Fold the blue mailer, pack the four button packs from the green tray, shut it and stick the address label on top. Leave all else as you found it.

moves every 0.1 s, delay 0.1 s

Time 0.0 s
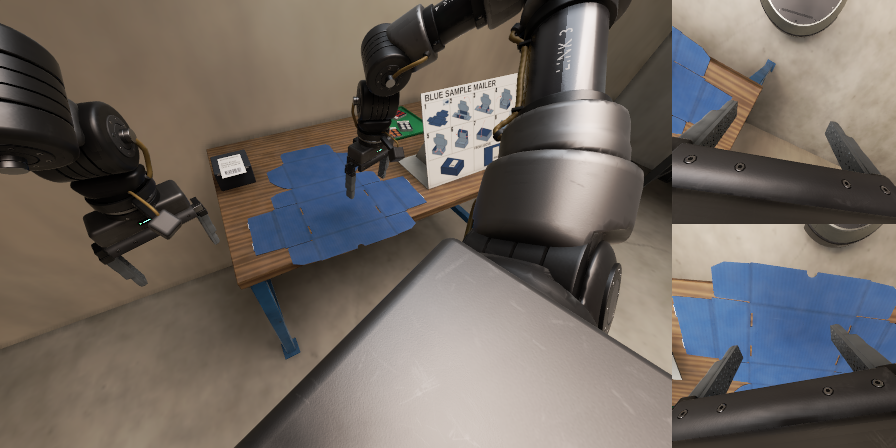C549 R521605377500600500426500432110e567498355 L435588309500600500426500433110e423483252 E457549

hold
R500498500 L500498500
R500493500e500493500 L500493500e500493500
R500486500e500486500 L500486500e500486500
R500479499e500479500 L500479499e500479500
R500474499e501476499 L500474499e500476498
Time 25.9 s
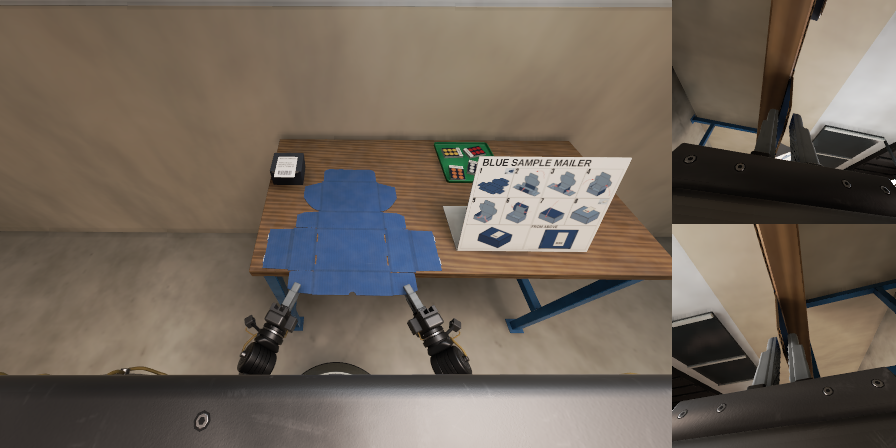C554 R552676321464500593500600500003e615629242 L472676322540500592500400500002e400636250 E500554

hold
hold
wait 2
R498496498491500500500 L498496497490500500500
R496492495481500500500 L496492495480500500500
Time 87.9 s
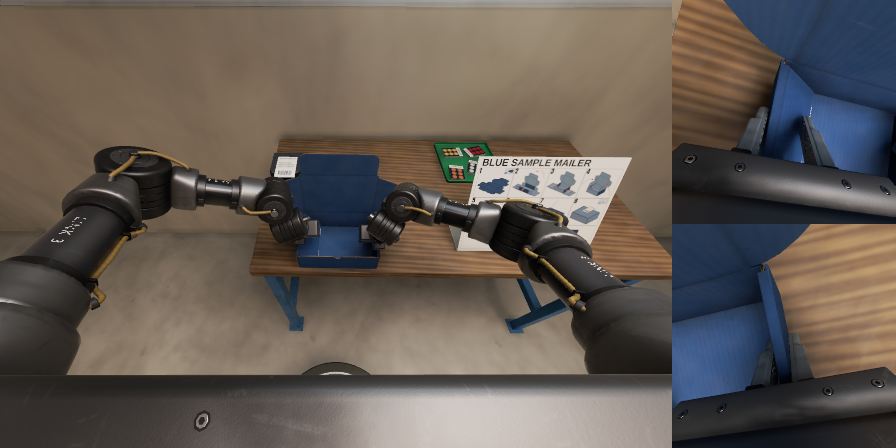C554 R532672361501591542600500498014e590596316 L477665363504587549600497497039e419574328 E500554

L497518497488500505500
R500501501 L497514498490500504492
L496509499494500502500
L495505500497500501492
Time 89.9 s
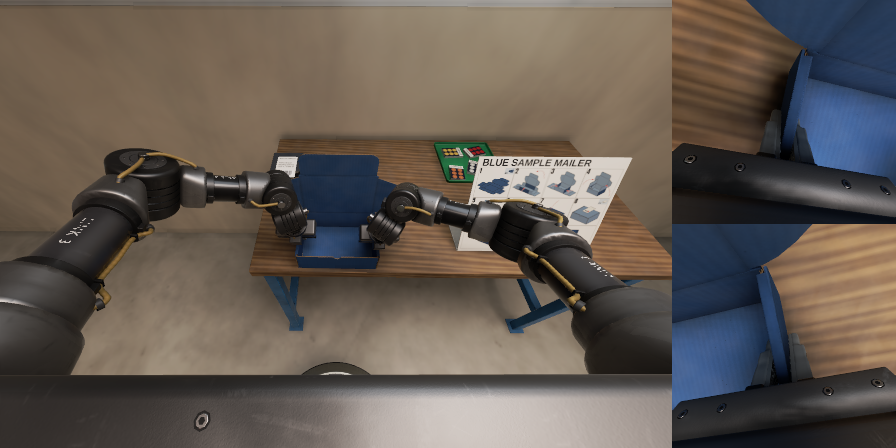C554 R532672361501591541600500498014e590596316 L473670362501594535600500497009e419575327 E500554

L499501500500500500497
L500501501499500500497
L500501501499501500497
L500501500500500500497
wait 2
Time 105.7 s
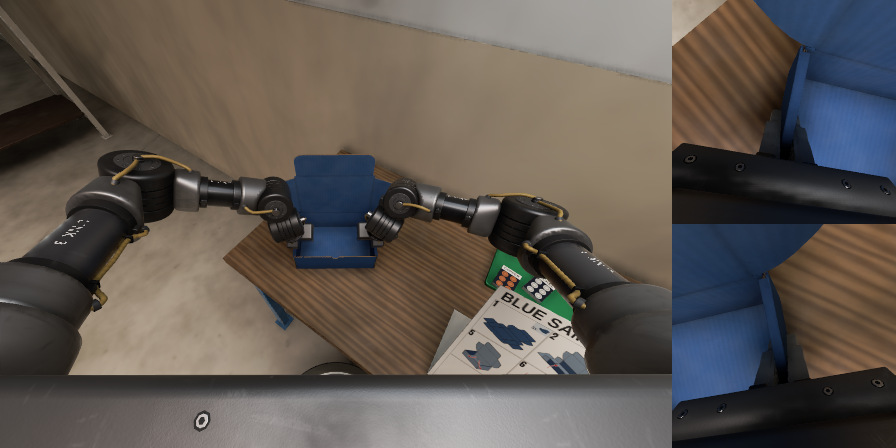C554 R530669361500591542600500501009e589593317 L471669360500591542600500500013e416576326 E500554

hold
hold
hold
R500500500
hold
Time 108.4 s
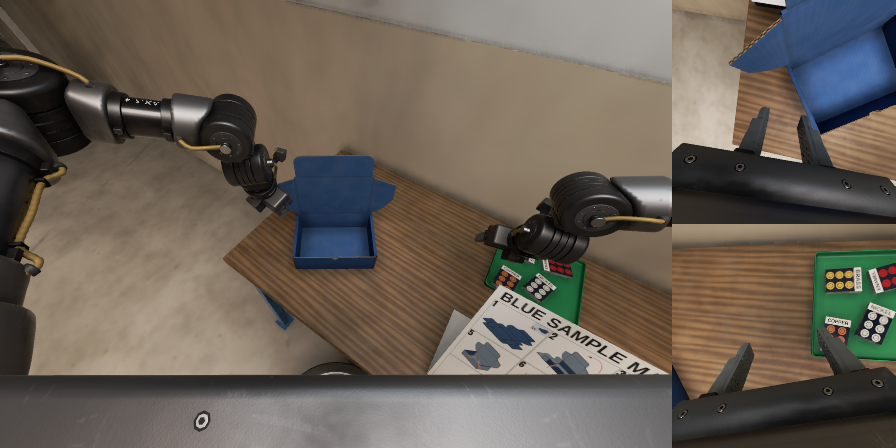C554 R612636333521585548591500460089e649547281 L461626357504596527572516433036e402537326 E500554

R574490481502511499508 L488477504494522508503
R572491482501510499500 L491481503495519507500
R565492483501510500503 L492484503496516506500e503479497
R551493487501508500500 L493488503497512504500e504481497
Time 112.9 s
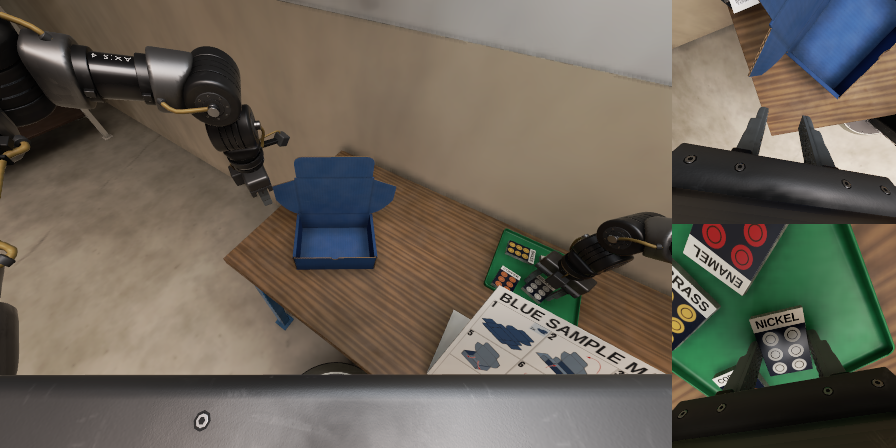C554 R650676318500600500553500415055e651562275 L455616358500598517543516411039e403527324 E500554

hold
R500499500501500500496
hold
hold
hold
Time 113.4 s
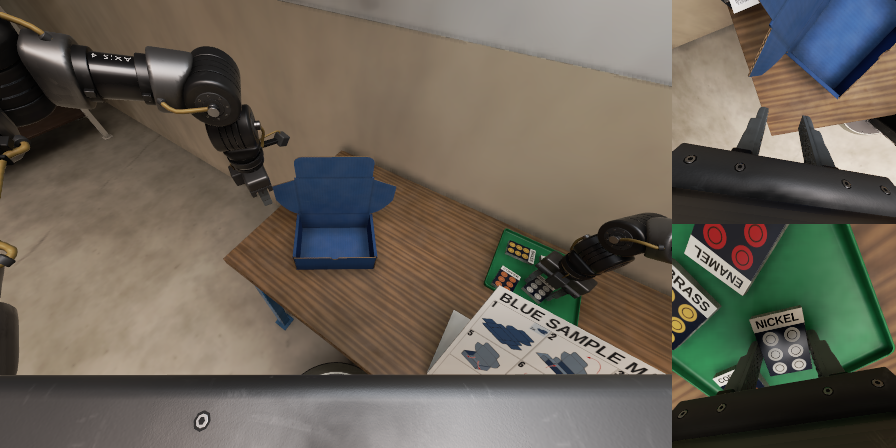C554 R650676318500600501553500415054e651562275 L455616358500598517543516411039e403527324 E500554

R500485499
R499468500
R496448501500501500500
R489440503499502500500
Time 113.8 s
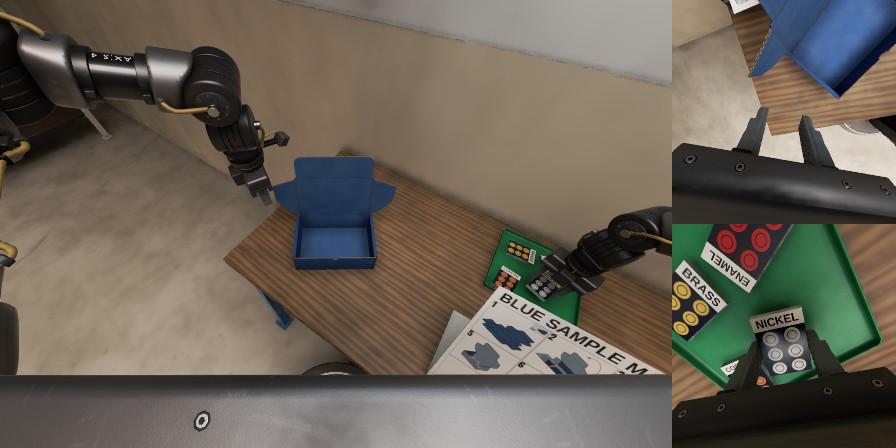C554 R650668318500600501553501415054e652559272 L455616358500598517543516411039e403527324 E500554

R469447510499505500500
R449462518499507500500e494485519
R435481523499509500500
R429492525499510500500
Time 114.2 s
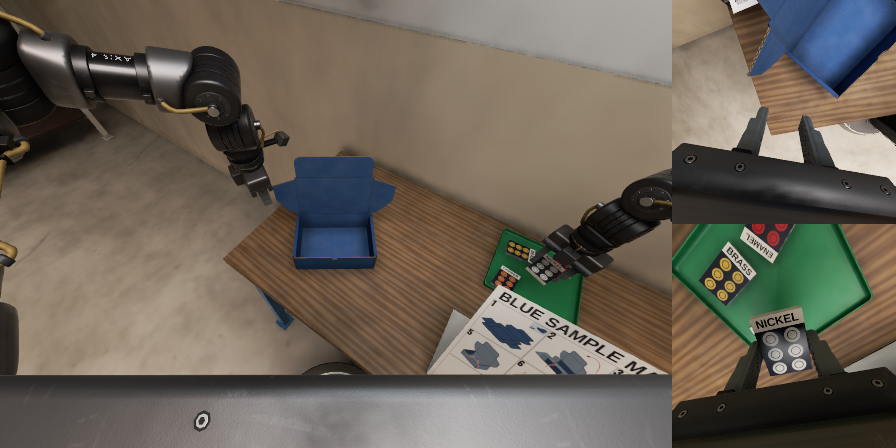C554 R633649325500600501546500411054e652550275 L455616359500598517543516411039e403526325 E500554

R427499525499511500500
R426500524500511501500e469501552
R427499524500511501500
R428499524500510500500
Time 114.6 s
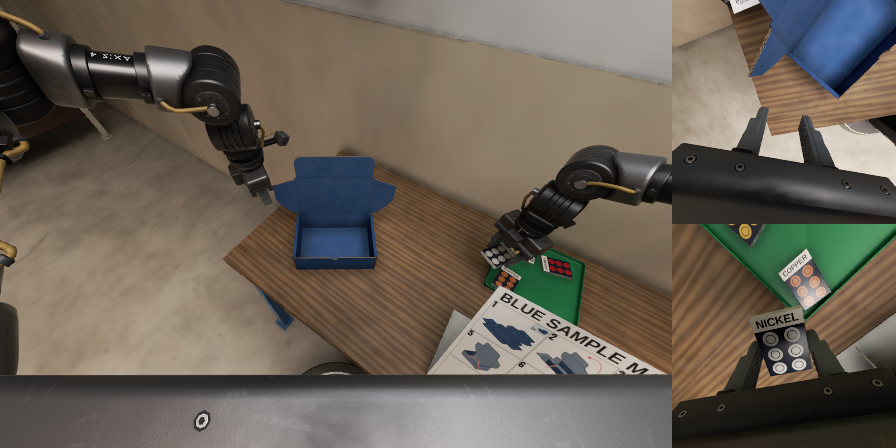C554 R609649333500600500534500406054e644551289 L455616358500598517543516411039e403527324 E500554

R427499525500510500500
R428499525500511500500e451504547
R428499525500511501500e446503545
R429499524500511500500
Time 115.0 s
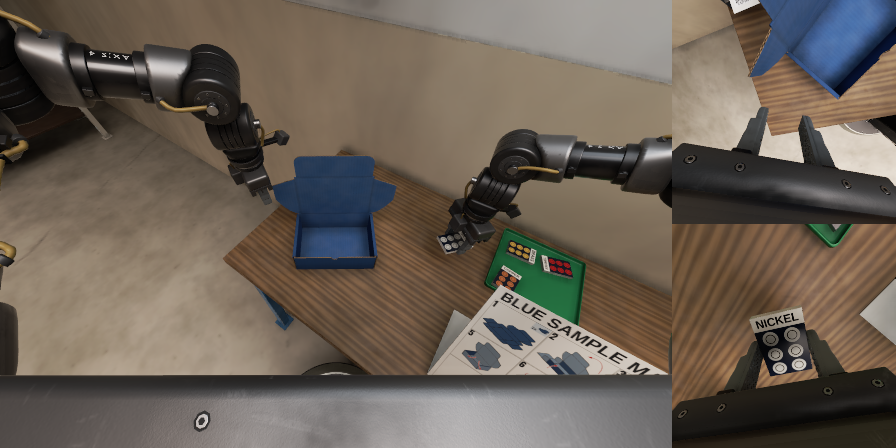C554 R580647343500600500520500402054e627551309 L455615358500598517543516411039e403525324 E500554

R428497524501510501500
R428500522501510500500
R427499520501509500500
R425500516500507500500e428497524
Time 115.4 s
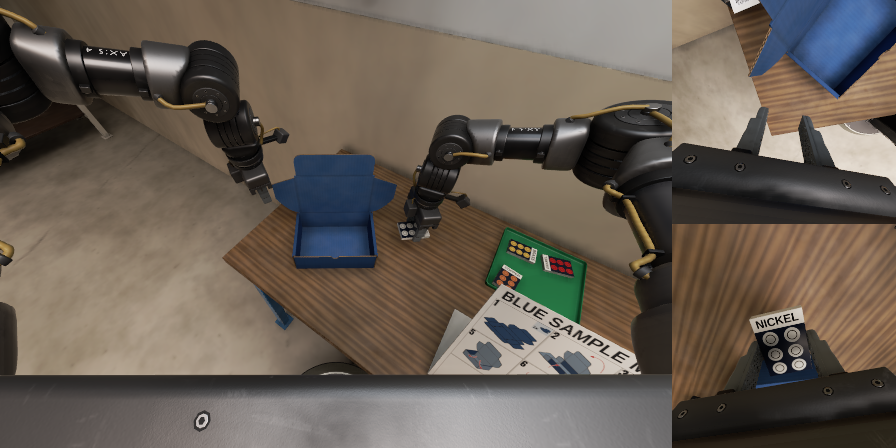C554 R553646352500600500506500400054e604553323 L455614358500598517543516411039e403525324 E500554

R425500509500504500500e428493518
R424499504501502500500e429497512
R424501499e430503506
R424500498e429507501
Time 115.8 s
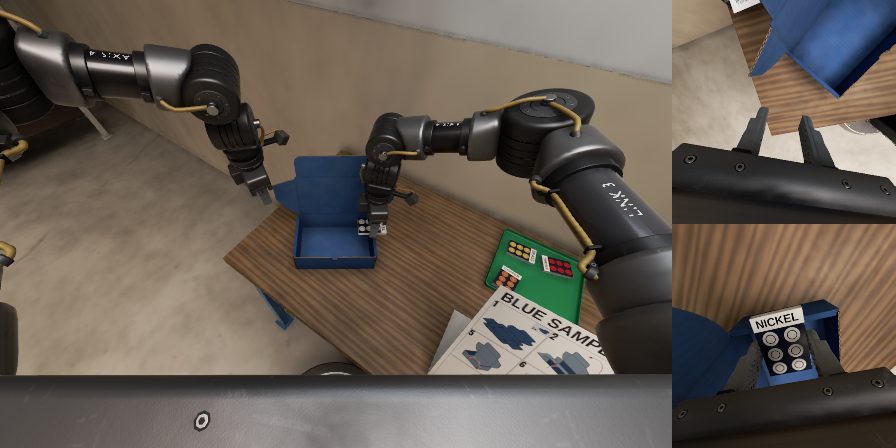C554 R519647356500600500501500400054e569554332 L455615358500598517543516411039e403526324 E500554

R424501498e426509495
R426505497500500501500
R443524498
R464545498
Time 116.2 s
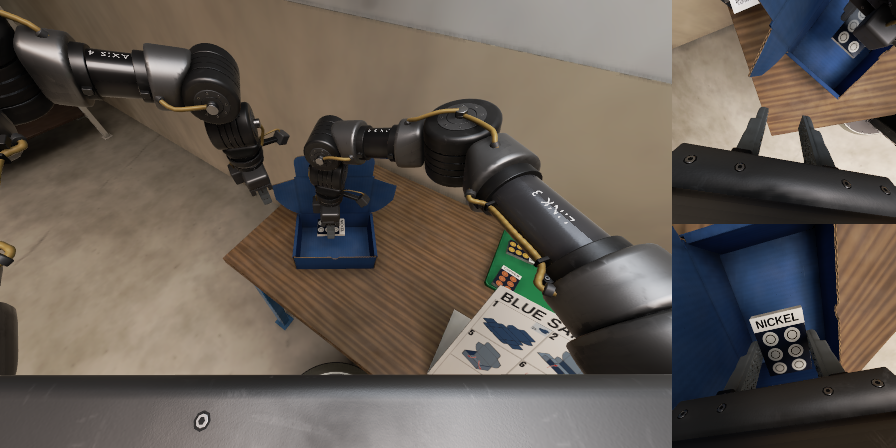C554 R492651355500600500500500400054e541559328 L456615358500598517543516411039e404526324 E500554

R485556500
R496555501
R502543501
R502530501
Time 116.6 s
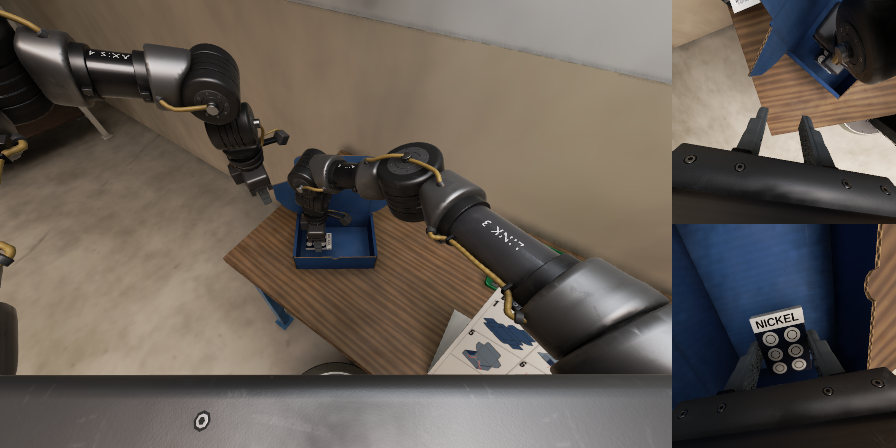C554 R487671354500600500500500400054e530573322 L455615358500598517543516411039e403526324 E500554

R501514501
hold
R501501500
hold
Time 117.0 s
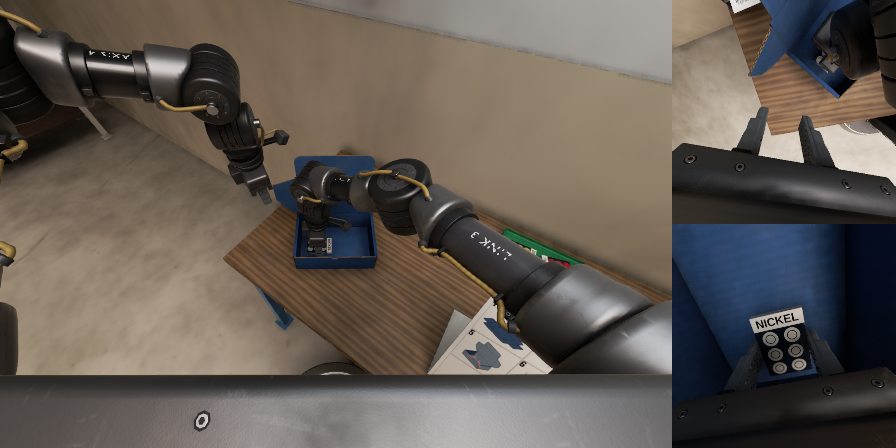C554 R487675355500600500501500400054e529576320 L456615358500598517543516411039e404526324 E500554

hold
hold
R500499499500500500511
hold
hold
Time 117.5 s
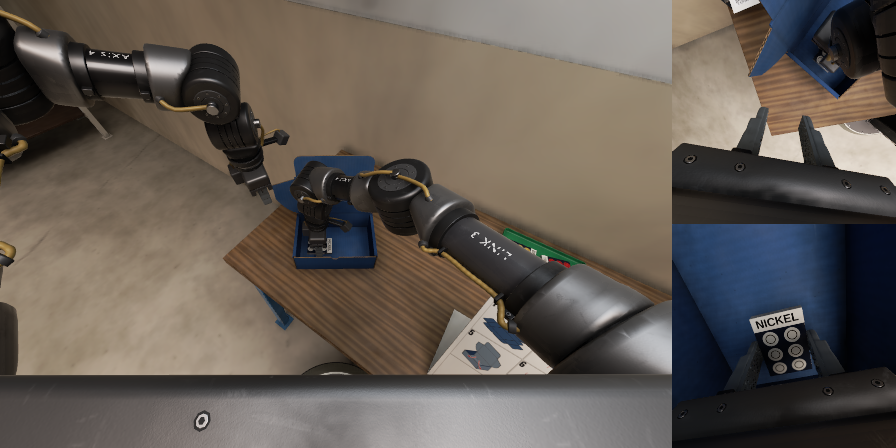C554 R488675355500600500501500400055e530576321 L456615358500598517543516411039e403526324 E500554

hold
hold
R500500500
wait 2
R500485500
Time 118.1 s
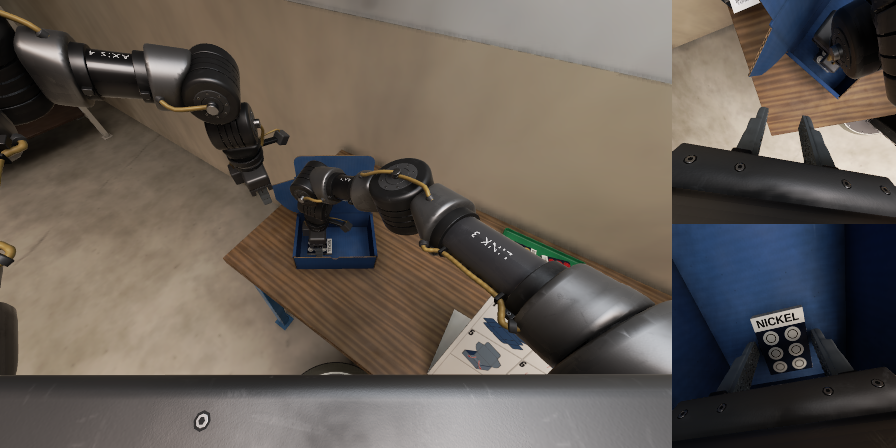C554 R488675355500600500500500400065e529576320 L455615358500598517543516411039e403526324 E500554

R500469500
R500449501
R505442500e520458517
R525449501e536458520
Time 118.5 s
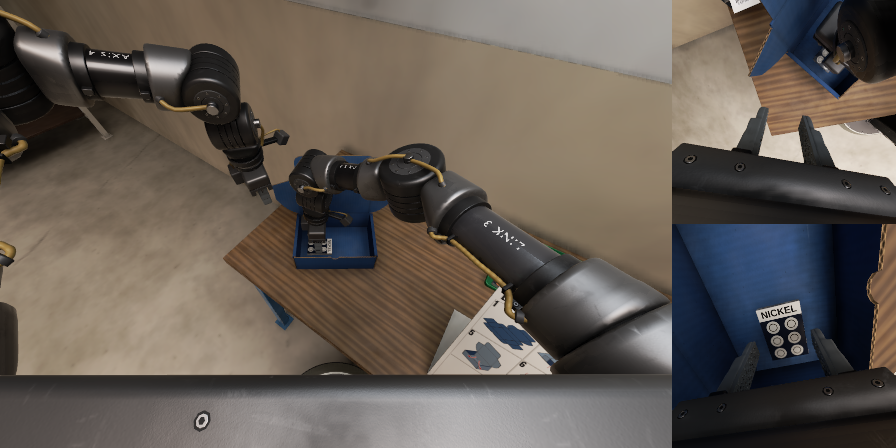C554 R487661355499600501501501400065e536565326 L455615358500598517543516411039e403526324 E500554

R548465501e555464519
R566483501e567476516
R574491502e571485511
R576496502
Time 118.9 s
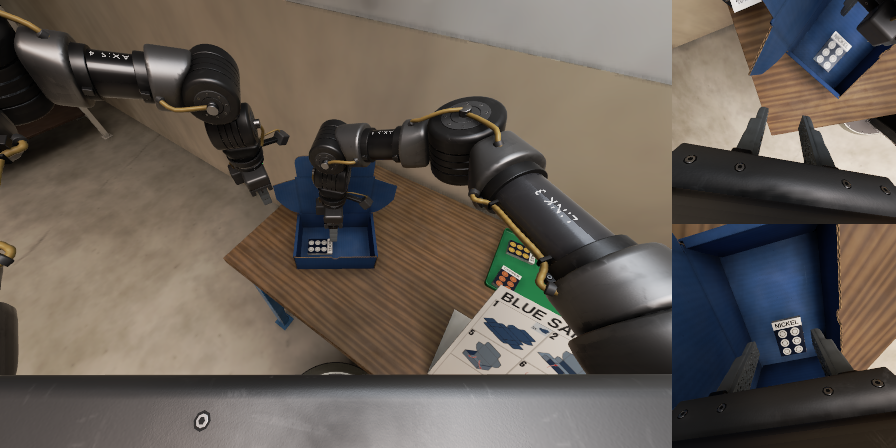C554 R506649355500600501501501400065e560554332 L456615358500598517543516411039e404526324 E500554

R575497502
R574497501499501499500
R574498500499503499500
R573499499500506500500e563493484
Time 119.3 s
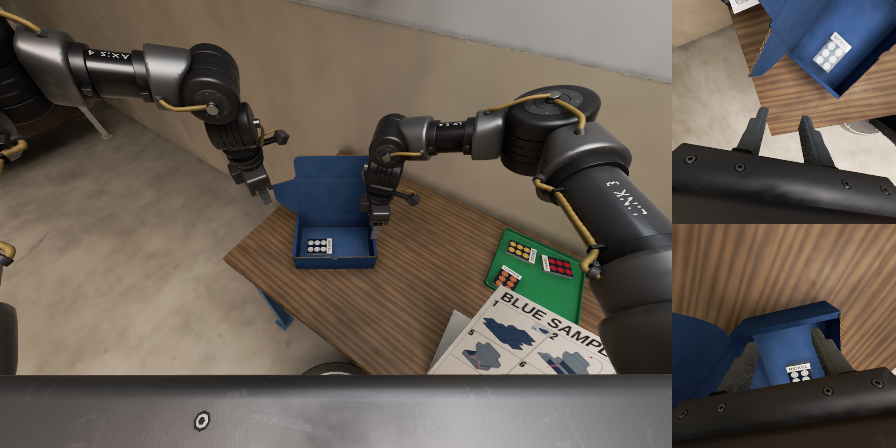C554 R535648356500600500500500400065e586552329 L455615358500598517543516411039e403526324 E500554

R574500497500508500500
R574501496500509500500
R574501496500510500500
R573502495500511500500
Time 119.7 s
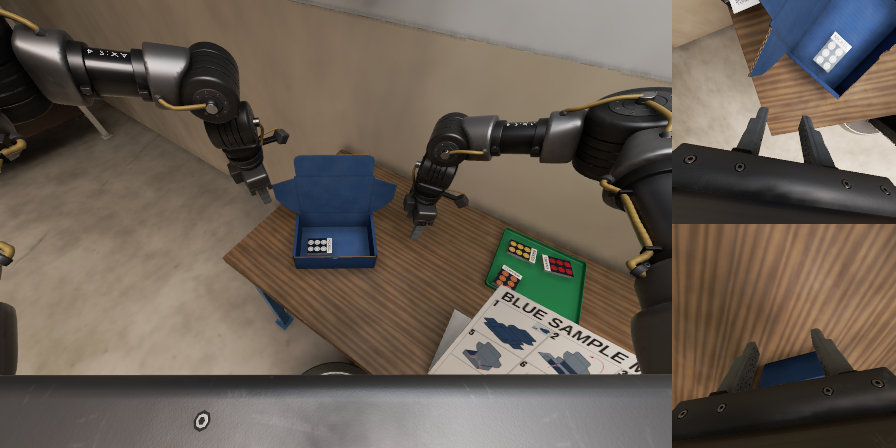C554 R564647355500600501489500401065e610550321 L455615358500598517543516411039e403526324 E500554

R574502495499512499500e545496471
R573502495499511499500e540496472
R572501496500511500500e538497472
R573502495500511500500e535500470
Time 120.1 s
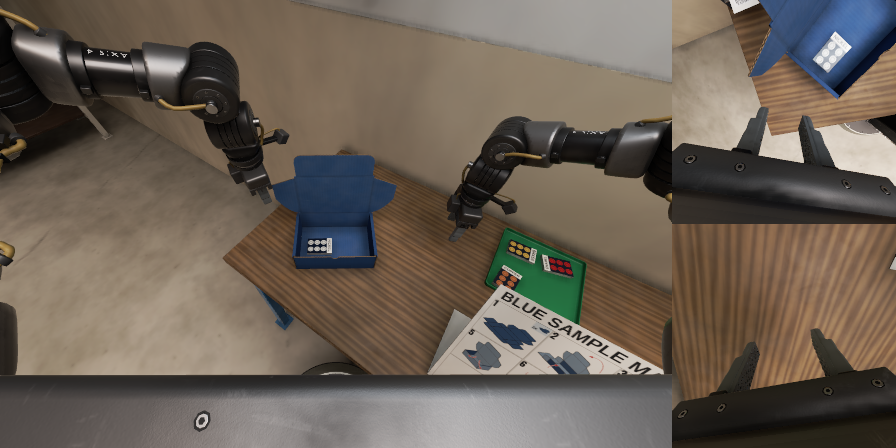C554 R593647353500600500474500403065e627548309 L455614358500598517543516411039e403525324 E500554

R573501495501511500500e531498472
R573503494500511499500
R573502495500511499500
R573504495500511500500
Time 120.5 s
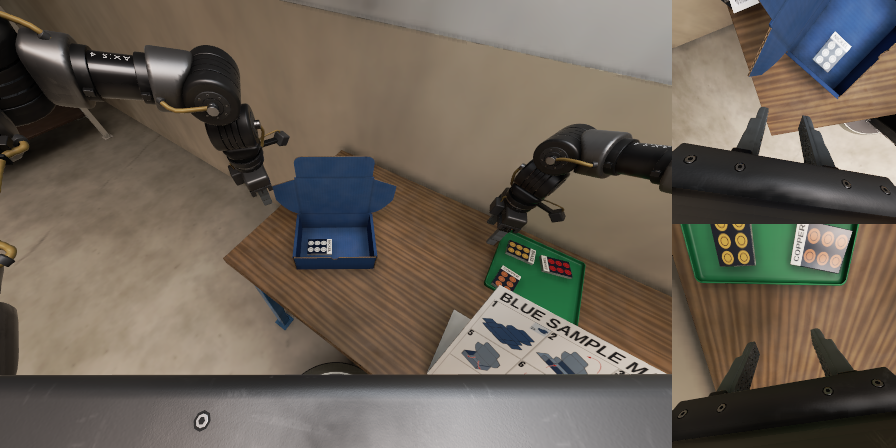C554 R617650351500600500462500408065e635550301 L455616358500598517543516411039e403527324 E500554

R571506496500511500500
R560517497500509500500
R544529497500507499500
R524534498
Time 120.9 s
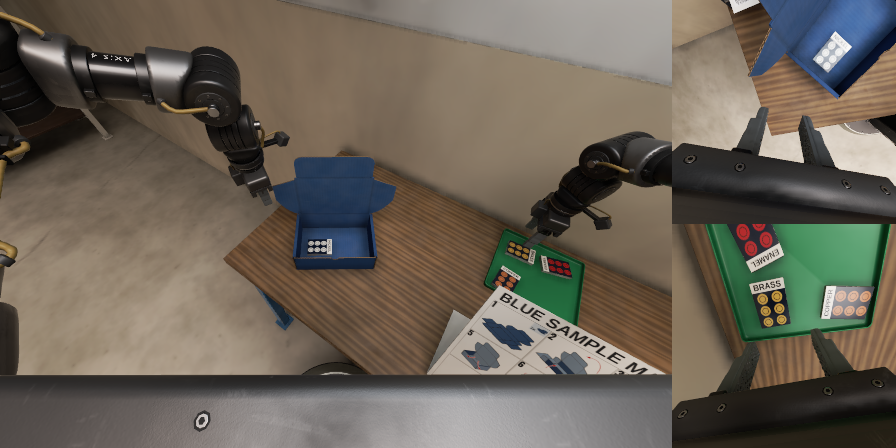C554 R647655349499600500448499415065e639556297 L455616358500598517543516411039e403527324 E500554

R508530500
R499519501
hold
hold
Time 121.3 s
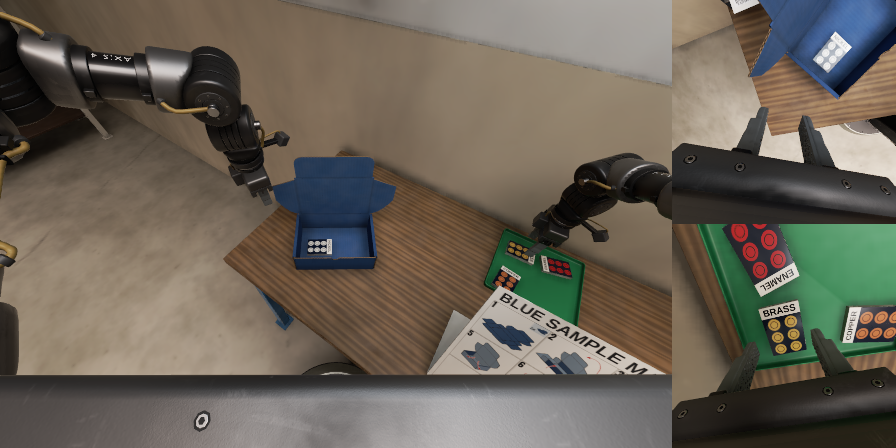C554 R651664348500600499446500416065e636562298 L455616358500598517543516411039e403527324 E500554

hold
hold
R500511500
R500521500500501500500
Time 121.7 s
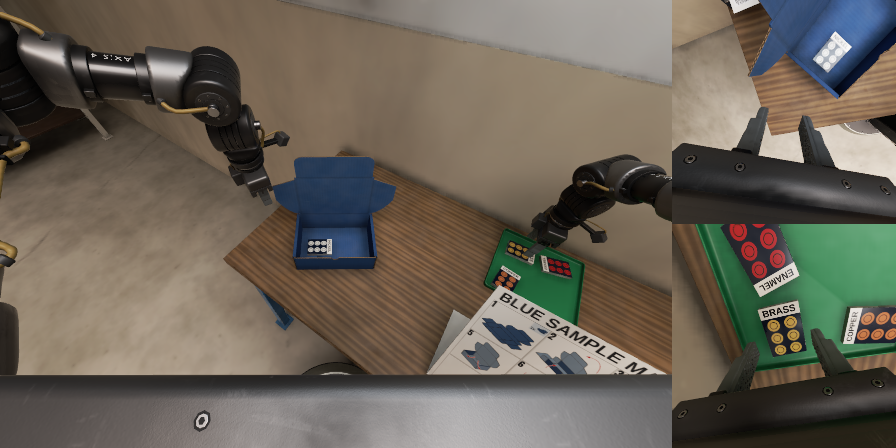C554 R651665349500600500446500416065e636562298 L455616358500598517543516411039e403527324 E500554

R499524500
R499519501
R500515500
R500512500
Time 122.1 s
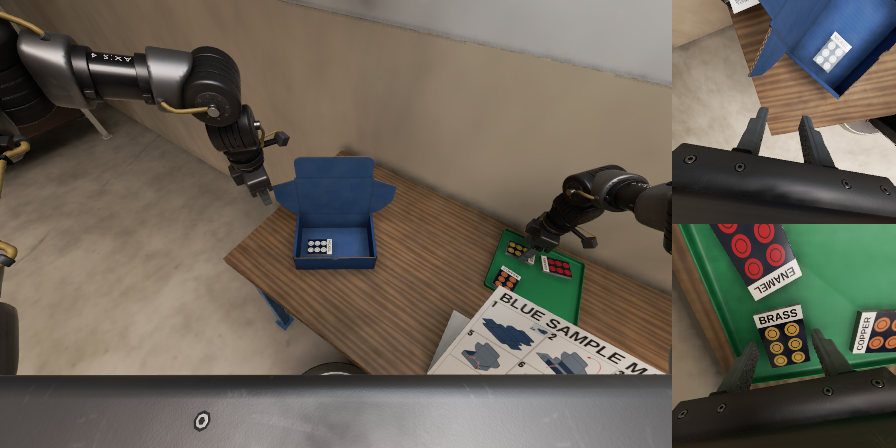C554 R651672349500600500445500416065e633568300 L455616358500598517543516411039e403527324 E500554

R500507499
hold
hold
R499500500500500500485
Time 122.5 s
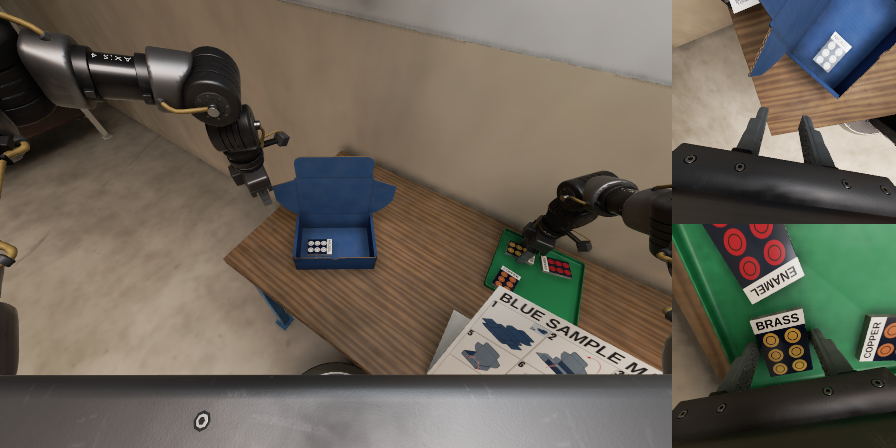C554 R651676349500600500445500416065e632570301 L455616358500598517543516411039e403527324 E500554

hold
hold
R500499500
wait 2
R500500500500500500495
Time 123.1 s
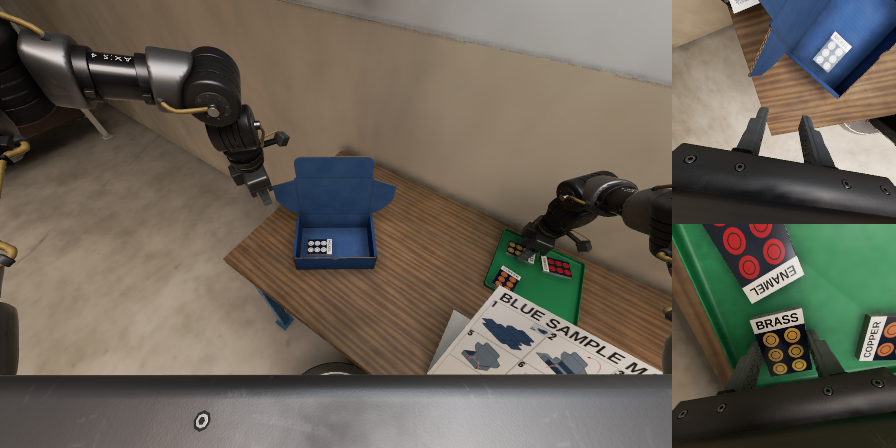C554 R651676349500600500445500416054e632570301 L455616358500598517543516411039e403527324 E500554

hold
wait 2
R500484500e509485496
R499467500e515472492
R497447500e519460487
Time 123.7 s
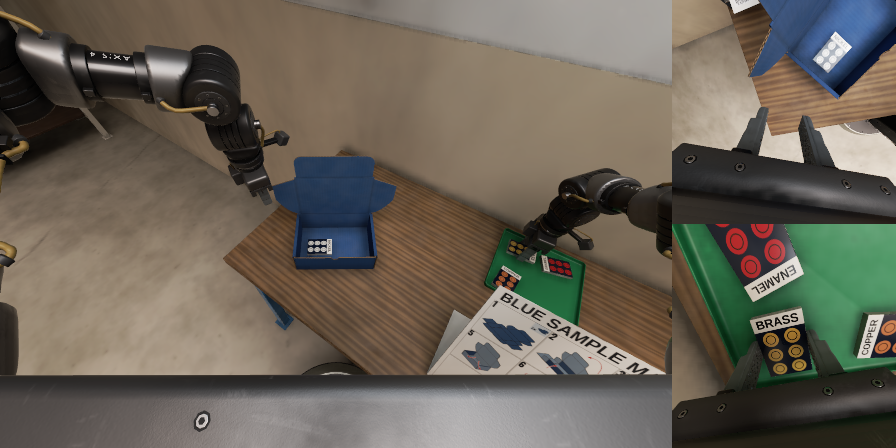C554 R651669349500600500445500416054e635564299 L455615358500598517543516411039e403526324 E500554

R488439500500498500500e517459486
R468446501500495500500e512462491
R446463502500492500500
R431481504499489500500
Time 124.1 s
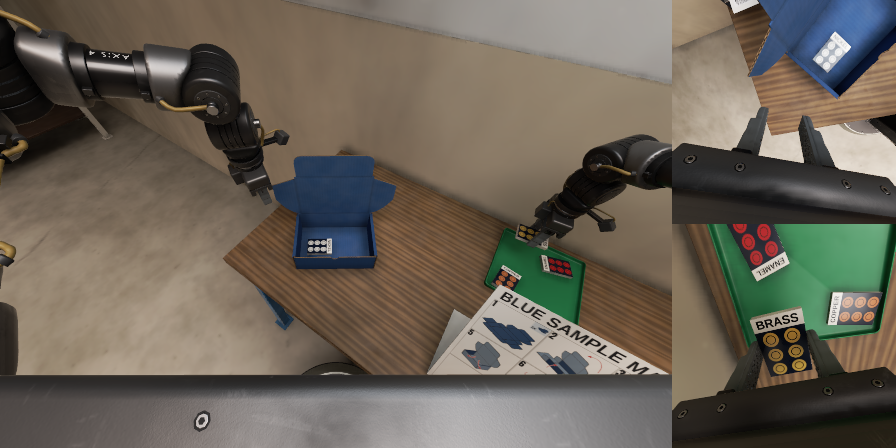C554 R643651349500600501449501414054e640553296 L455615359500598517543516411039e403526324 E500554

R425492506499488500500
R424499506499488501500
R424500505500489501500e476499526 Le500501500
R423499504500488501500
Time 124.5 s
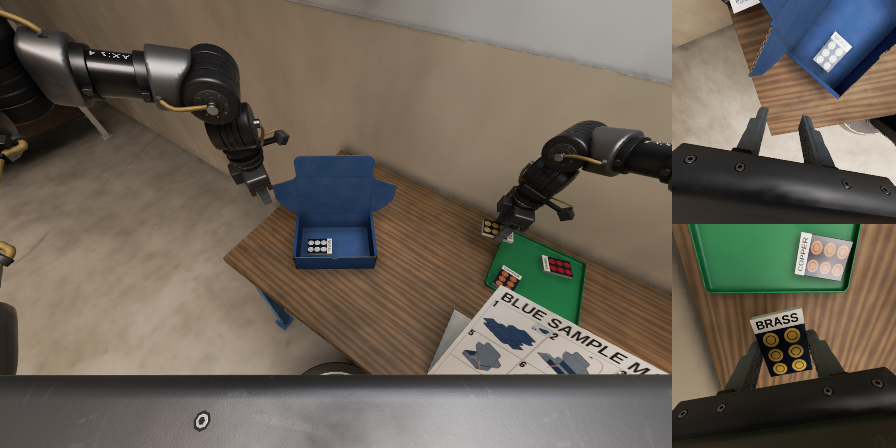C554 R611648351500600500464500407054e633549303 L455615358500598517543516411039e403526324 E500554

R423498504500488500500
R423499504500488500500
R423500504500489500500e456501531
R423500505500489501500e451500533
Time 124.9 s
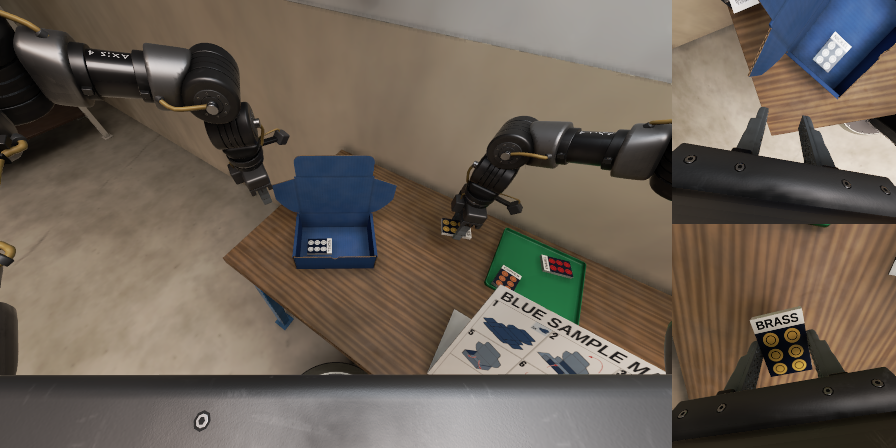C554 R581648353501600500480500402054e618550316 L455615358500598517543516411039e403526324 E500554

R424499505500488501500
R424499504500489500500
R424498503500490500500
R424499502500492500500
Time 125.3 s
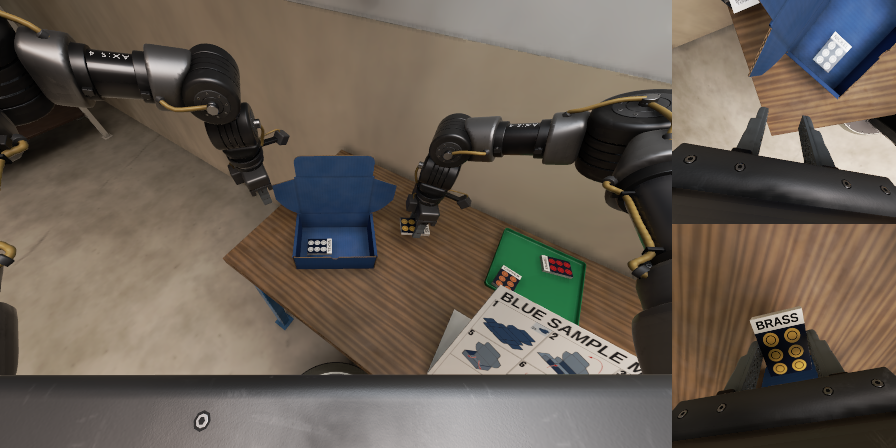C554 R554647355500600500493500400054e603550324 L455615358500598517543516411039e403526324 E500554

R425500501500494500500e436502515
R424502499
R427505497
R443524496
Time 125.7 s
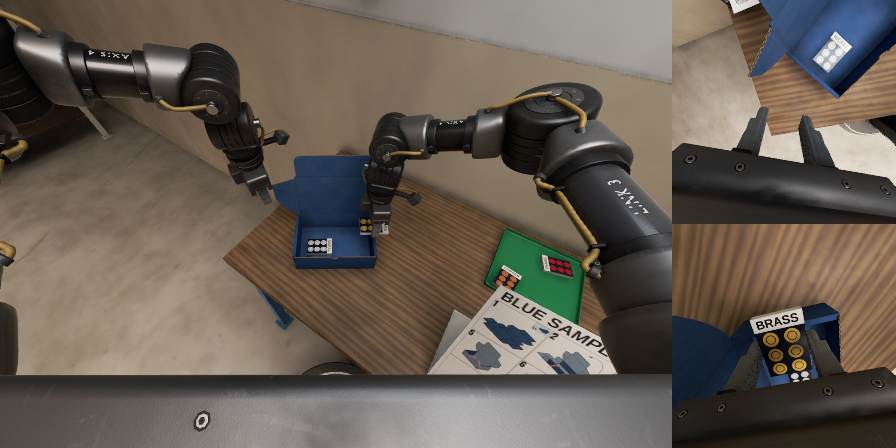C554 R521648355501600500500500400054e571553332 L455615358500598517543516411039e403526324 E500554

R463544498
R484557499
R496556501
R502543501501500501500
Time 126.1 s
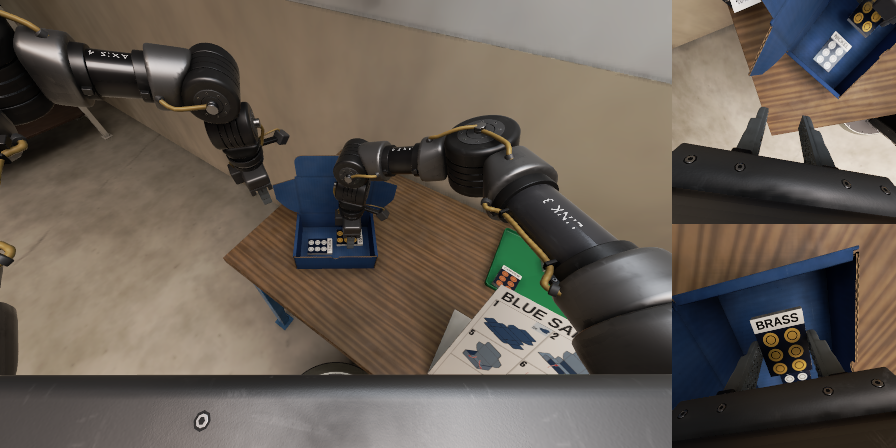C554 R511667355501600500500500400054e557567330 L455615358500598517543516411039e403526324 E500554

R502529500
R501514500
hold
hold
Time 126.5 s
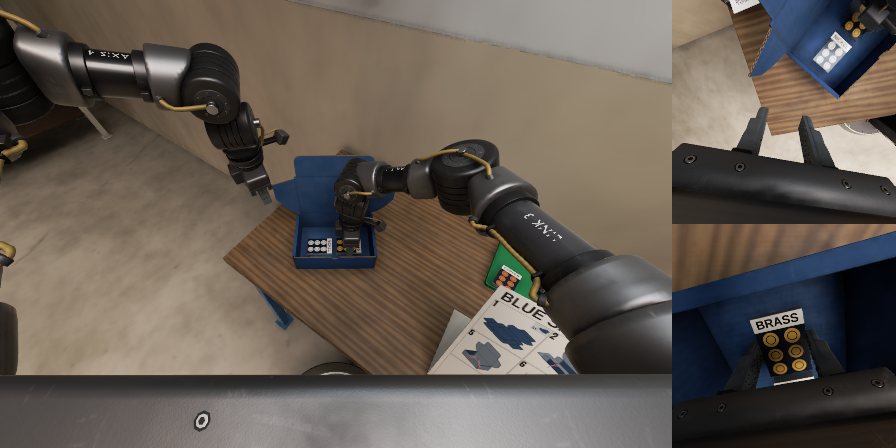C554 R511675355500600500500500400054e556573328 L455615358500598517543516411039e403526324 E500554

hold
hold
hold
R500500499500500500510
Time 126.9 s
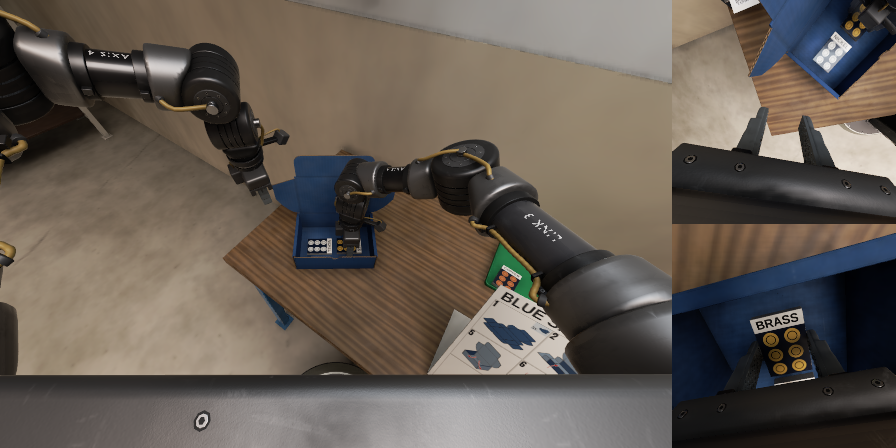C554 R512675355500600500500500400054e556573328 L455615358500598517543516411039e403526324 E500554

hold
hold
hold
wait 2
R500485500e502486504
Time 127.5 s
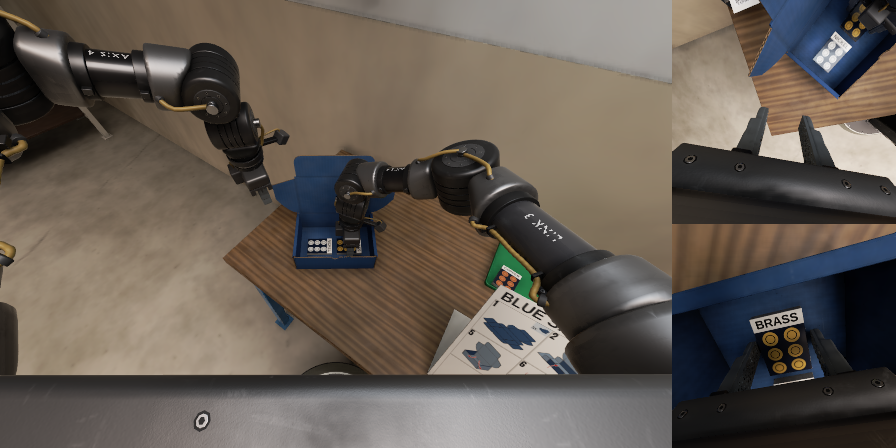C554 R512675355500600500500500400064e556573328 L455615358500598517543516411039e403526324 E500554

R500468500
R501449501
R505443499
R523449501
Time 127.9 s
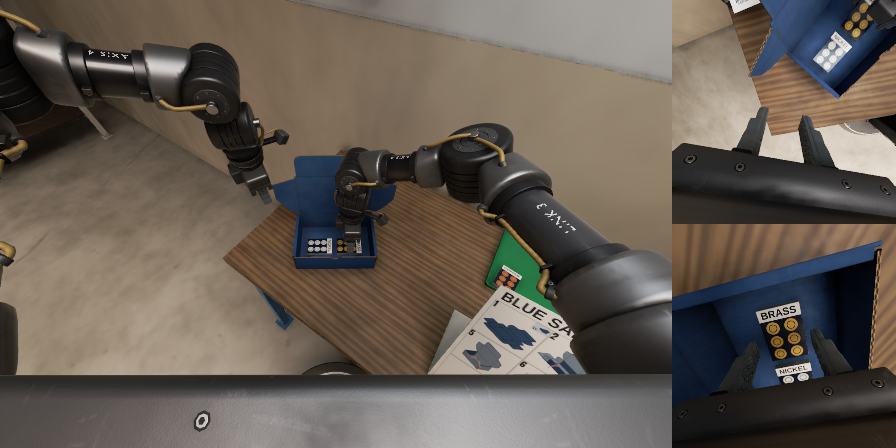C554 R512661355500600501500501400064e561561331 L456615358500598517543516411039e403526324 E500554

R545464502499500500503
R564480502e559480498
R571490502e561485494
R574496499500502500500
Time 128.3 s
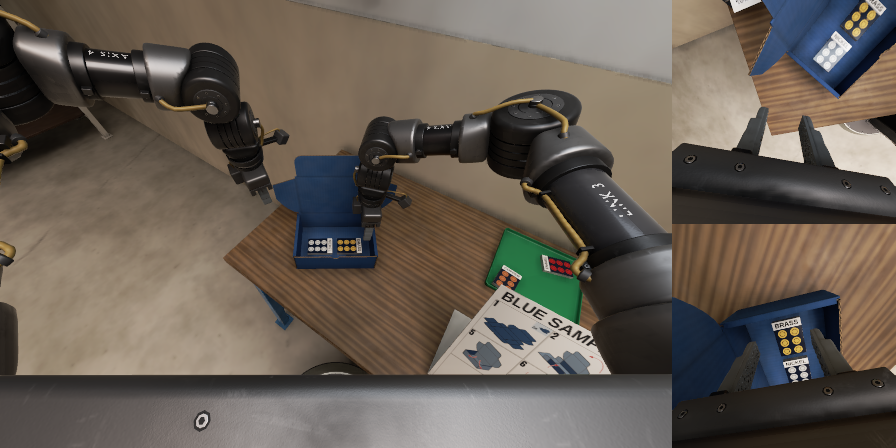C554 R530648355500600500500500400067e582552330 L456615358500598517543516411039e403526324 E500554

R572498496500503500500
R572499492500504499500
R572500490500504499500
R572501489500505500500e555495473 Le500500499
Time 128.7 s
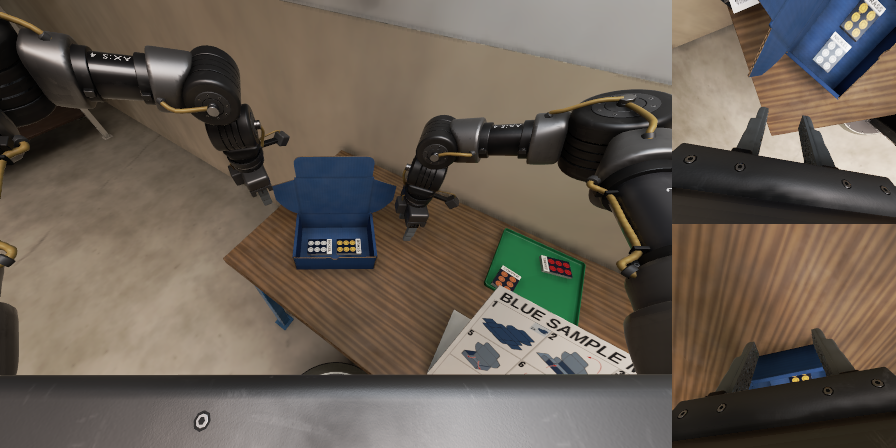C554 R555648354500600500497500400067e601551325 L455616358500598517543516411039e403527324 E500554

R573502489499506500500
R573502489499506500500
R571501489500505500500
R571502489500505500500
